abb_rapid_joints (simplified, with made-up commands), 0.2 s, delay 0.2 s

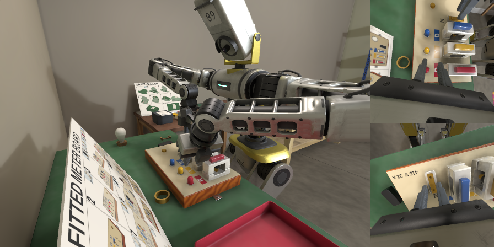R joints 105 13 -106 127 -86 71 -82, 255 -7 886, 1 0 -100, -23 97 0, 23. L joints 98 85 -105 132 -68 58 -48, 310 200 914, 3 -58 -81, -100 -6 1, 27. Torso joints 360. Base. Camera 462 669 1183, -26 -92 -29, -96 28 -2
T_ROB_R: MoveAbsJ [105.1,12.9,-105.8,127.1,-85.6,71.4,-81.7], v10, fine, tool0;
T_ROB_R: g_MoveTo 22.7;
T_ROB_L: MoveAbsJ [97.7,85.1,-104.9,132.0,-68.1,58.3,-48.4], v10, fine, tool0;
T_ROB_L: g_MoveTo 26.6;
Set_torso [359.9];
Set_base [0.0,0.0,0.0];

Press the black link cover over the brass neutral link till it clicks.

T_ROB_R: MoveAbsJ [112.0,16.8,-95.9,119.6,-71.6,80.6,-88.3], v300, fine, tool0;
T_ROB_L: MoveAbsJ [98.3,84.6,-104.3,132.7,-68.7,58.8,-46.4], v30, fine, tool0;
T_ROB_L: g_MoveTo 66.6;
Set_base [-0.2,-0.1,0.0];
